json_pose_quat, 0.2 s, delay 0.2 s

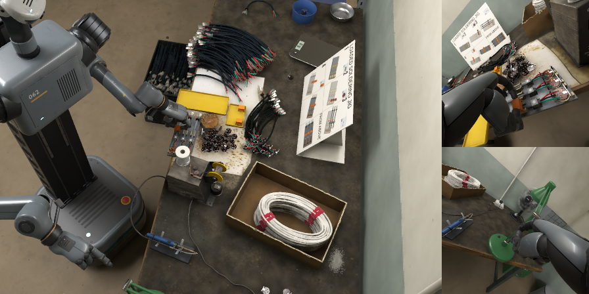R 528 -266 956, 26 5 -96, 94 20 27, 0, tips 35 77 94, 30 110 120, 6 40 64, -13 37 60. L 308 344 790, 0 0 -100, -75 -67 0, 10, tips 17 -28 107, 25 -63 109, 6 -45 64, -14 -43 57. Base. Camera 1079 -409 2322, -32 44 -84, 76 64 4
{"right": {"position": [0.528, -0.266, 0.956], "rotation": [0.085, 0.624, 0.770, 0.103], "gripper": 0.000, "thumb": [0.035, 0.077, 0.094], "index": [0.030, 0.110, 0.120], "middle": [0.006, 0.040, 0.064], "ring": [-0.013, 0.037, 0.060]}, "left": {"position": [0.308, 0.344, 0.790], "rotation": [0.000, 0.913, -0.409, -0.002], "gripper": 0.010, "thumb": [0.017, -0.028, 0.107], "index": [0.025, -0.063, 0.109], "middle": [0.006, -0.045, 0.064], "ring": [-0.014, -0.043, 0.057]}, "base": [0.000, 0.000, 0.000]}

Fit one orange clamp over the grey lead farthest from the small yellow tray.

{"right": {"position": [0.528, -0.266, 0.955], "thumb": [0.035, 0.077, 0.095], "middle": [0.006, 0.041, 0.065]}, "left": {"position": [0.307, 0.344, 0.777], "rotation": [0.000, 0.914, -0.405, -0.002], "gripper": 0.000, "thumb": [0.020, -0.050, 0.098], "index": [0.023, -0.042, 0.096], "ring": [-0.013, -0.043, 0.057]}}
